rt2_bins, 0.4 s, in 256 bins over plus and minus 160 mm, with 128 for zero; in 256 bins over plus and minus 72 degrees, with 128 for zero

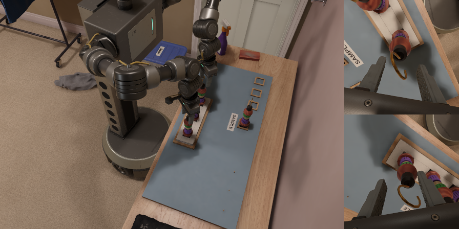R 497 -205 204, 0 -1 -100, -84 55 0, 51. L 462 27 204, 0 0 -100, -83 55 0, 51. Camera 825 -878 1236, -31 51 -81, 86 52 0

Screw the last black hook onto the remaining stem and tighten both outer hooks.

0 123 72 179 128 128 128 136 133 183 179 128 128 128 136
